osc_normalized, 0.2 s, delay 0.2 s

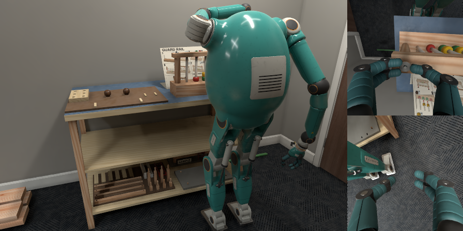R -98 -324 413, 30 13 -94, -24 -95 -21, 39, tips 0 -29 145, 12 28 147, -12 28 147. L 332 -212 1068, 0 0 -100, 3 100 0, 15, tips 0 18 130, 12 -13 130, -12 -15 131. Base. Camera -1053 707 1237, 89 -29 -37, -31 -95 -1

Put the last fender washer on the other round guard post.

[0.000, 0.000, 0.000, 0.000, 0.000, 0.000, 0.37, 0.000, 0.000, 0.000, 0.000, 0.000, 0.000, 0.000, 0.000, 0.000, 0.000, 0.001, -0.014, 0.000, 0.000, 0.000, 1.00, 0.000, 0.000, 0.000, 0.000, 0.000, 0.000, 0.000, 0.000, 0.000, 0.000, 0.000, 0.000]
